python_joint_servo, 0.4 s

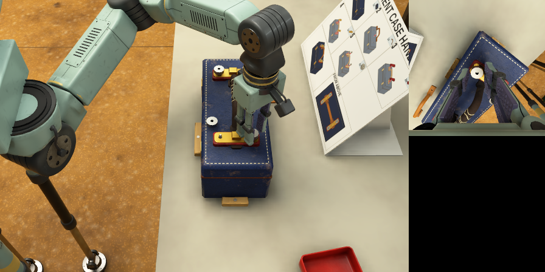R joints -59 107 69 107 67 104 6, 659 15 971, 0 0 -100, -87 -50 0, 30. Torso joints 577. Base. Camera 521 -524 1639, 4 62 -78, 100 -8 -1
arm.servo_j([-1.030, 1.869, 1.200, 1.861, 1.162, 1.820, 0.110])
arm.gripper.move(0.030)
torso.move(0.577)
base.move(0.000, 0.000, 0.000)

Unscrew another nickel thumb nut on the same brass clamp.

arm.servo_j([-1.029, 1.873, 1.205, 1.861, 1.162, 1.817, 1.023])
torso.move(0.579)
